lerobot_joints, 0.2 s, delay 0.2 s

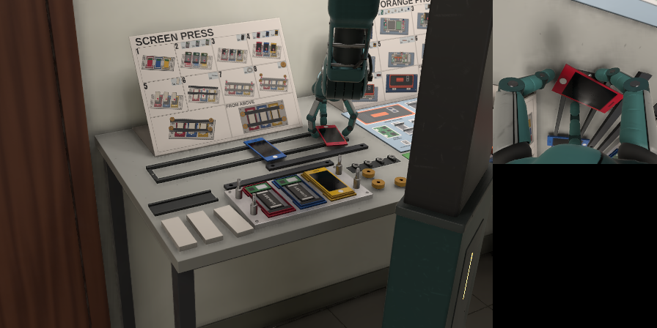R joints 66 25 65 13 -52 159, 309 -455 879, 0 0 -100, -65 76 0, 73, tips 0 -45 152, 39 23 152, -39 22 152. Torso joints 802. Base. Camera -327 1005 1596, 46 -76 -46, -85 -52 1
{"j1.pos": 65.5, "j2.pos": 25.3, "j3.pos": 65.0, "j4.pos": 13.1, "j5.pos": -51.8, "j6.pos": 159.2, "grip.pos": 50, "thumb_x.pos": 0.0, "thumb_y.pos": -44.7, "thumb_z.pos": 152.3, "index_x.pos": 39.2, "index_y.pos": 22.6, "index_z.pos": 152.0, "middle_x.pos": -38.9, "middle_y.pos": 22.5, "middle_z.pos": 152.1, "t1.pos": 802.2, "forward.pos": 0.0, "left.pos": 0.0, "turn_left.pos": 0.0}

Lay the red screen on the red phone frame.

{"j1.pos": 65.5, "j2.pos": 25.2, "j3.pos": 65.0, "j4.pos": 13.1, "j5.pos": -51.9, "j6.pos": 159.3, "grip.pos": 34, "thumb_x.pos": 0.0, "thumb_y.pos": -33.7, "thumb_z.pos": 150.3, "index_x.pos": 25.0, "index_y.pos": 14.5, "index_z.pos": 149.2, "middle_x.pos": -24.9, "middle_y.pos": 14.2, "middle_z.pos": 149.1, "t1.pos": 802.2, "forward.pos": -0.3, "left.pos": 0.0, "turn_left.pos": 0.0}
